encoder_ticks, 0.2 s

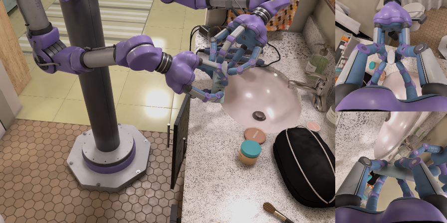R joints 0 0 114 49 -69 -4, 655 -142 115, 77 43 -46, 47 10 88, 33, tips 0 -27 178, 26 0 178, 0 26 178, -27 0 178. L joints 46 -13 56 101 -133 61, 646 -99 172, -27 -82 -51, -96 25 10, 51, tips 0 36 179, 36 0 179, 0 -35 178, -36 0 179. Camera 823 -828 674, -32 64 -70, 89 46 2
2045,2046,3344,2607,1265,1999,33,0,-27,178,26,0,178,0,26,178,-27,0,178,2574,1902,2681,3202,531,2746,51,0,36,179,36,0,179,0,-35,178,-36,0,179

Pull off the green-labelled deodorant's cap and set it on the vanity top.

2045,2046,3345,2607,1265,1999,18,0,-23,177,21,1,176,0,21,176,-20,0,175,2572,1900,2680,3196,536,2741,52,0,36,178,36,0,178,0,-36,178,-36,0,178
